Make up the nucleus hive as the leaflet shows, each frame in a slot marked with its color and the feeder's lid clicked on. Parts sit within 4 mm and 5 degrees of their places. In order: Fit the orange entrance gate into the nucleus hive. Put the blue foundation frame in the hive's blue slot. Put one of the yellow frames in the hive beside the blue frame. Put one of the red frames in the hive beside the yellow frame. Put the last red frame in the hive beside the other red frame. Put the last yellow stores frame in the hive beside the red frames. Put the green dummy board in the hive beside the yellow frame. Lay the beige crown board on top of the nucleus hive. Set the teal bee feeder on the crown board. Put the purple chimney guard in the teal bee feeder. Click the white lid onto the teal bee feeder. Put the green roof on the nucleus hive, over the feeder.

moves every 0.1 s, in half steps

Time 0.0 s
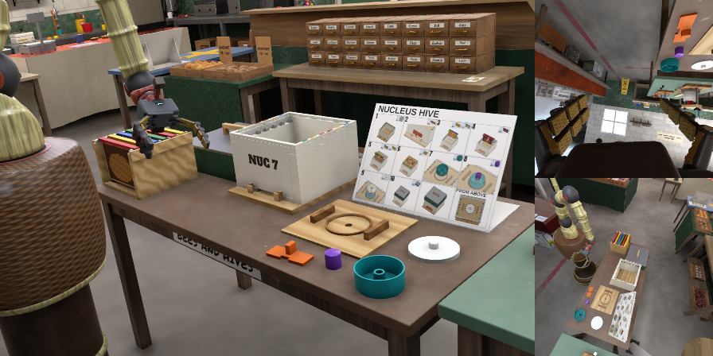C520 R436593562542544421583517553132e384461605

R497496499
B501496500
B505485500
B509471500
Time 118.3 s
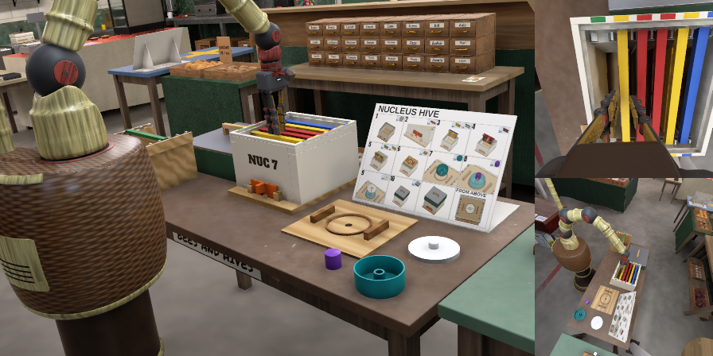C520 R493614670500600500573500568024e434474619

R450430525500500500500
R425450538
R406472546
R404484550
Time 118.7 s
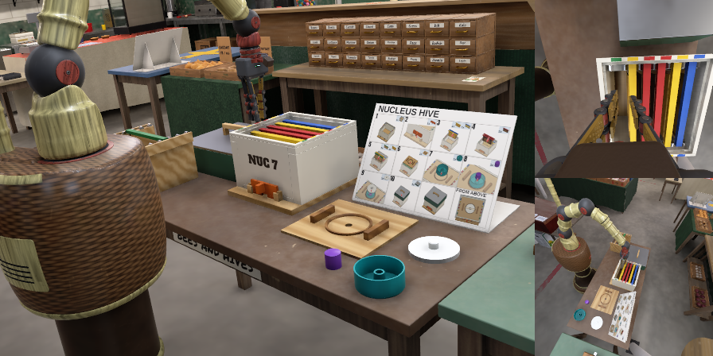C520 R477605679500600500573500568024e424466620

R405490552
R404494550
R404494550
R403496548
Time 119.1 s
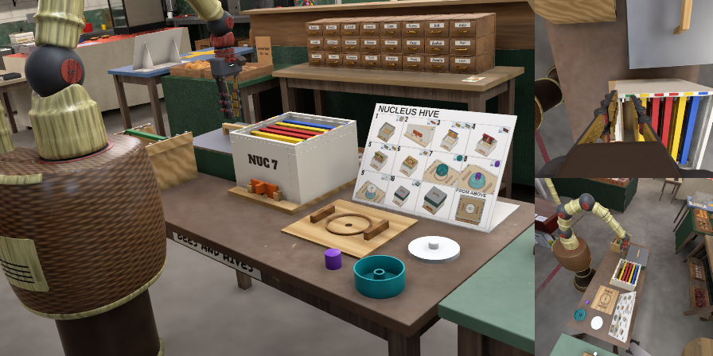C520 R457604690501600499573500568024e413464625

R406498549
R406500549
R406502549
R406504549
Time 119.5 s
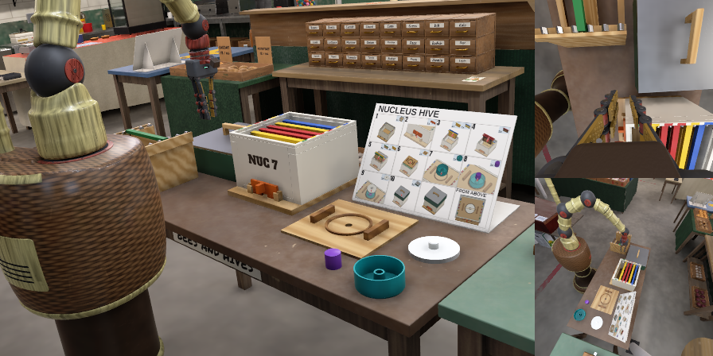C520 R436605702501600499573500568024e403464630

R409504550
R407506548
R407510548
R407512548
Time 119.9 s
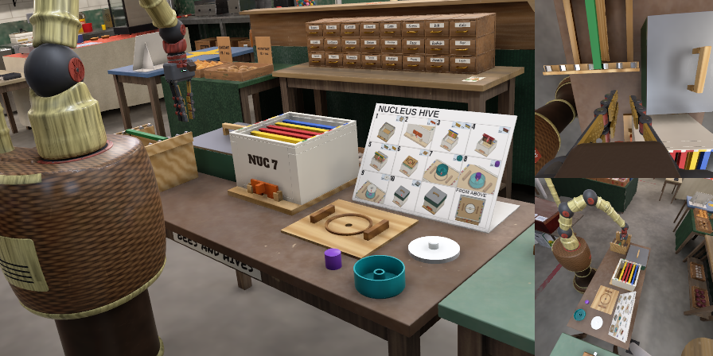C520 R416608713500600499573500568024e394466637

R409512550
R407512548
R407514548
R409516547
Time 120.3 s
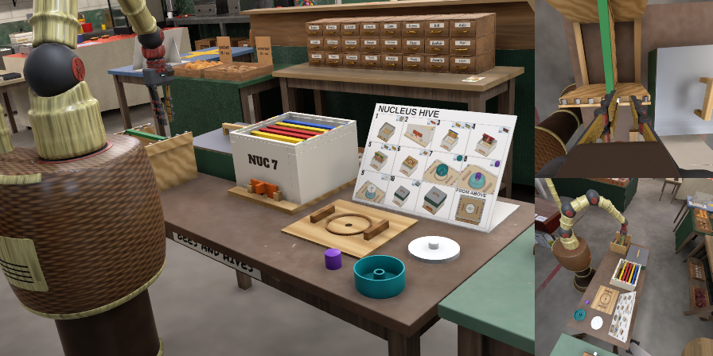C520 R395611724500600499573500568024e385471644

R414518544
R423516539501500502500
R435512532
R450508525
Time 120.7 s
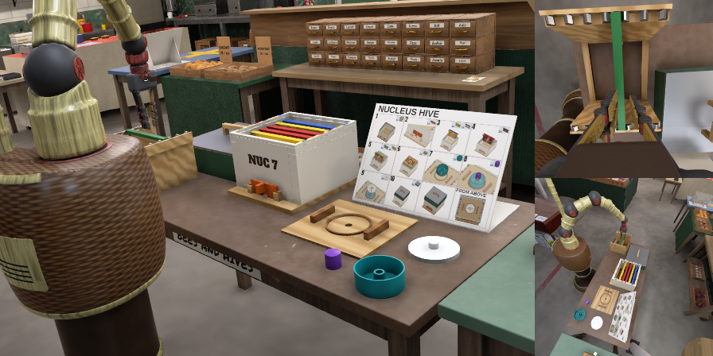C520 R379615733500600499573500568024e376477651

R465504519
R474504511
R482500508
R488500503
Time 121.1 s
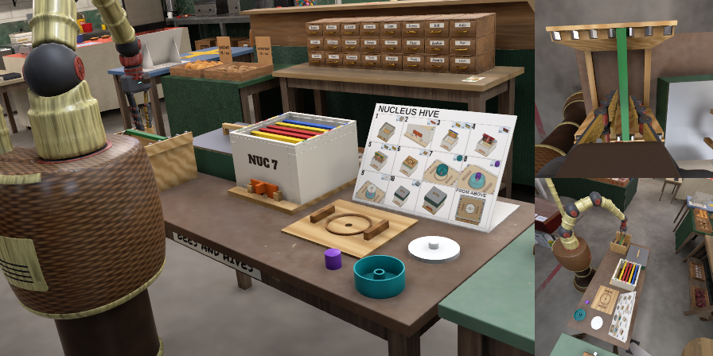C520 R374617735500600499573500568024e373479653

R494498501
R497496499
hold
hold
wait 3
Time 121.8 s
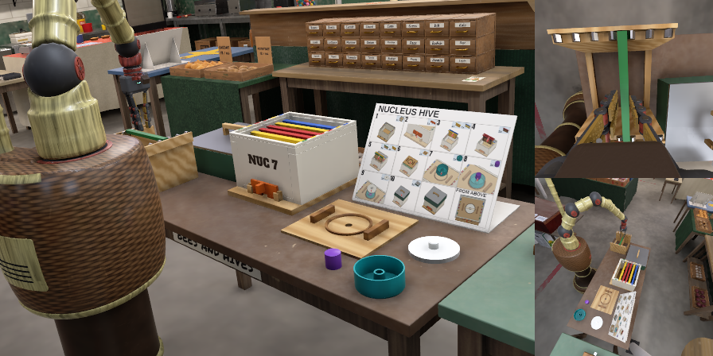C520 R373617736500600500573500568024e373480653

hold
R504496495
hold
hold
hold
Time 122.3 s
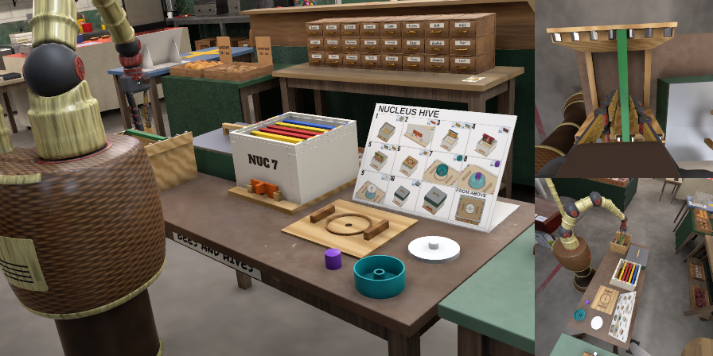C520 R374617736500600500573500568024e373480653

R502508496
R505520497
R505524497
R503518498500500500485
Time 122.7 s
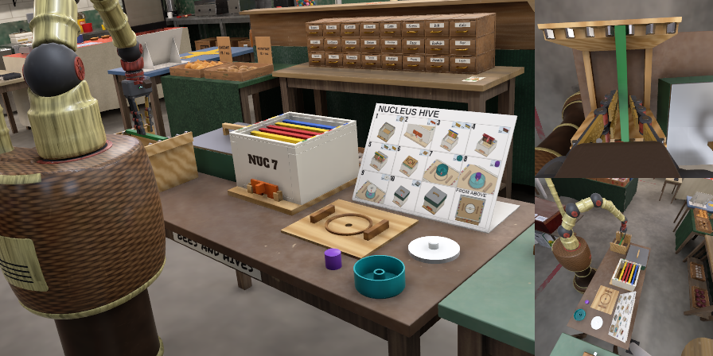C520 R374621736500600499573501568024e373482655

R502514496
R500508496
hold
hold
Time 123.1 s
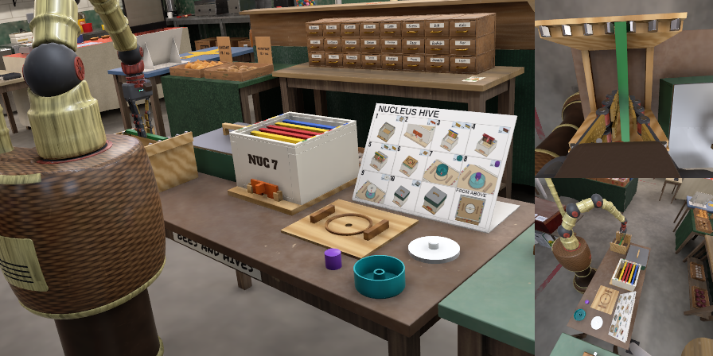C520 R374623735500600499574501568019e373484655

R502496499
hold
hold
R502480499
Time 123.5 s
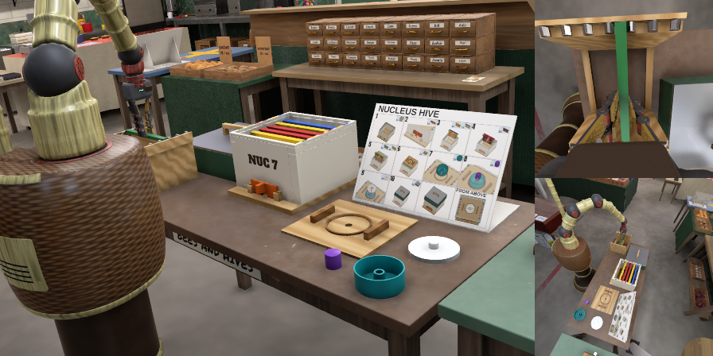C520 R374623735500600499574501568019e373484655

R502462499
R502438499
R500422496
R500402496
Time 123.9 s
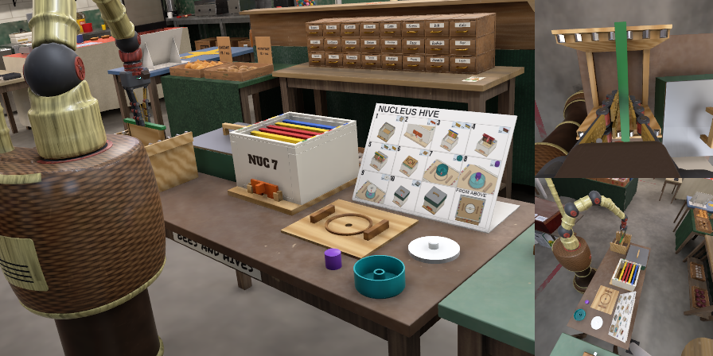C520 R375610736500600500573500568019e373477651

R500390496
R501386497
R502388496
R508390493
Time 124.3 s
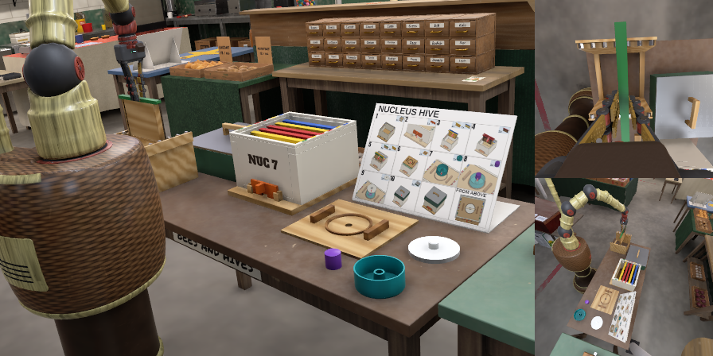C520 R375587735500600500573500568018e373466643

R517396485
R544418469
R572444453
R586470442498502501500
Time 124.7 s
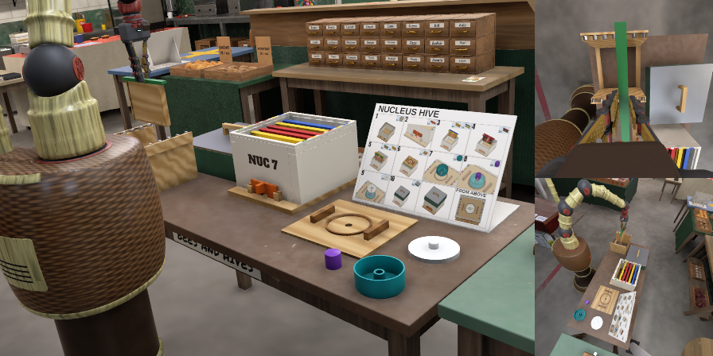C520 R386572728499600500574501568018e377457634

R590486440
R591496441499500498500
R589496442
R590496440
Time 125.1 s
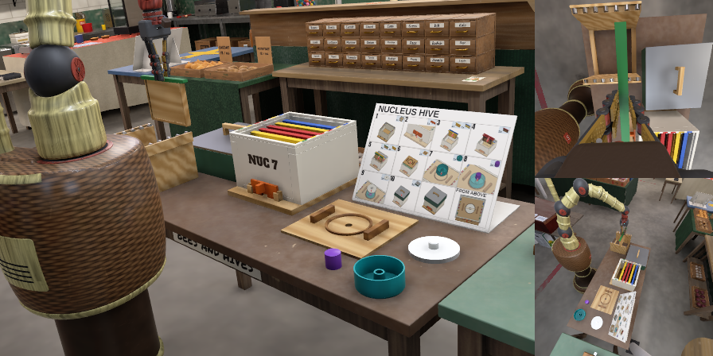C520 R405572716499600499574501568018e384452626

R592498439
R592498439
R590498440
R591496441
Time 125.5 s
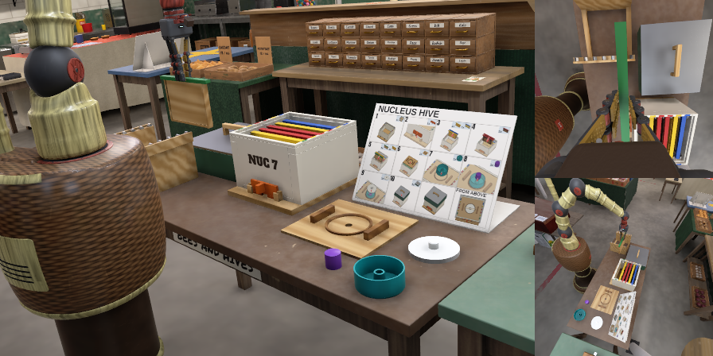C520 R425572703499600499574501568018e391449619

R591498441
R591498441
R590498440
R592498439
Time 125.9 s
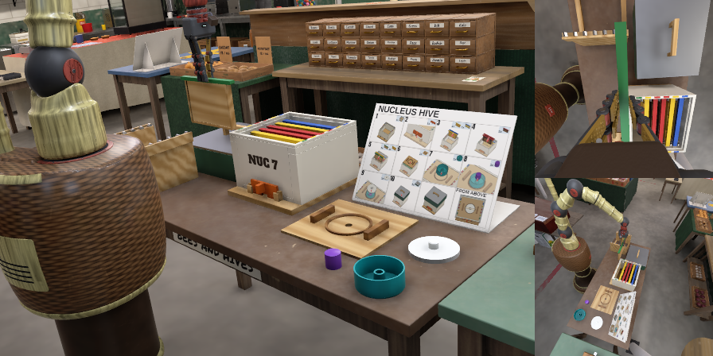C520 R445573691499600499574501568018e398448613

R593496440
R591498441
R591498441
R590498440
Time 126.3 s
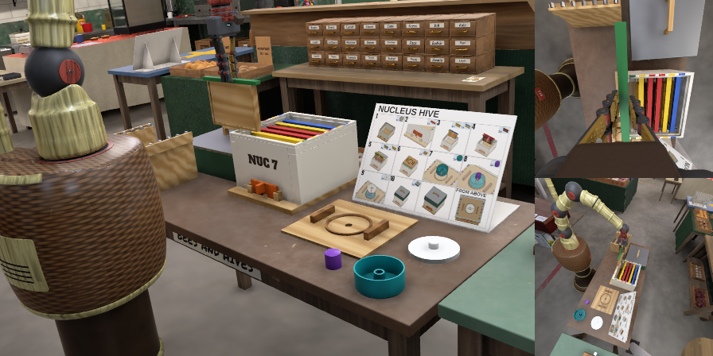C520 R462573680499600499574501568018e406449609

R588496441
R581496448
R570496454
R555498463
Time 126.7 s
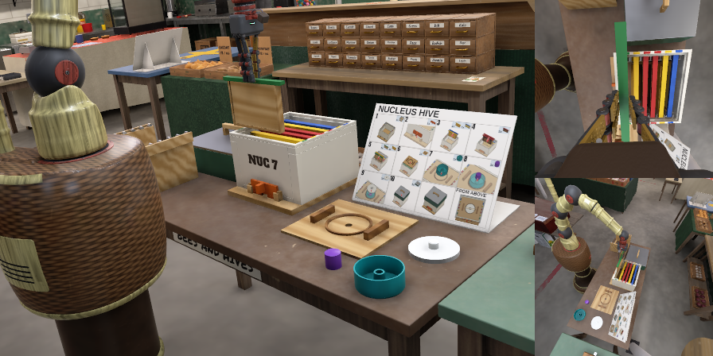C520 R481574668499600499574501568018e414450606

R542498473
R528494481
R520494486
R513496490
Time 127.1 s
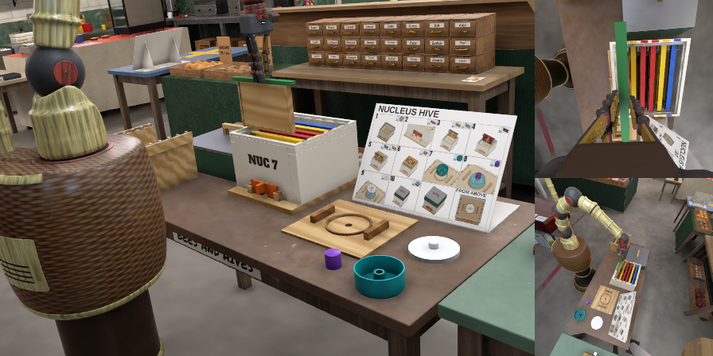C520 R488574664500600499574501568018e417451605

R508496493
R504496495
hold
hold
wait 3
